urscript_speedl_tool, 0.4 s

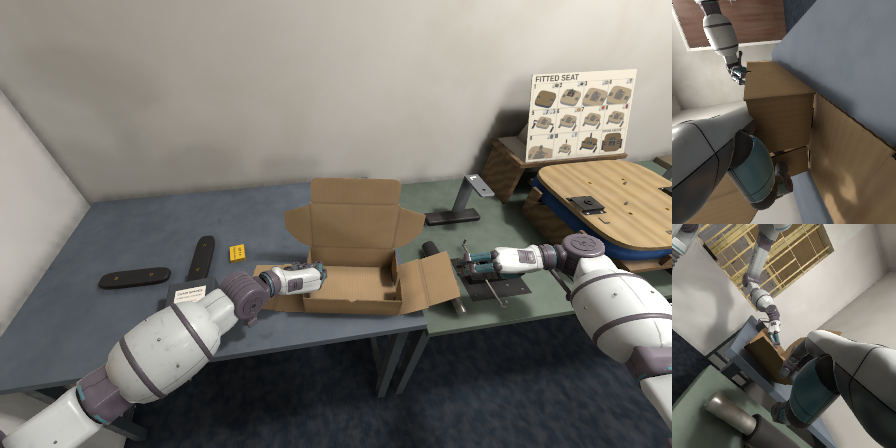R 378 665 492, -57 77 30, -82 -56 -12, 45, tips 21 25 153, 30 91 155, 6 91 155. L -77 686 536, 8 45 89, -100 0 9, 0, tips 24 -45 133, 28 -64 134, 9 -56 79. Base. Head 5 44. Camera 740, 0 69 72, 100 0 0

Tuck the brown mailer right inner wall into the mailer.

speedl(in_tool([-0.024, 0.003, 0.024, -0.01, 0.06, -0.01]), a=5) # right
rq_move(158) # right
set_thumb([0.000, 0.000, 0.000]) # right
set_index([0.000, 0.000, 0.000]) # right
set_middle([0.000, 0.000, 0.000]) # right
speedl(in_tool([0.000, 0.000, 0.000, 0.00, 0.00, 0.00]), a=5) # left
rq_move(255) # left
set_thumb([0.000, 0.000, 0.000]) # left
set_index([0.000, 0.000, 0.000]) # left
set_middle([0.000, 0.000, 0.000]) # left
set_base([0.000, 0.000, 0.000])
set_head([0.00, 0.00])
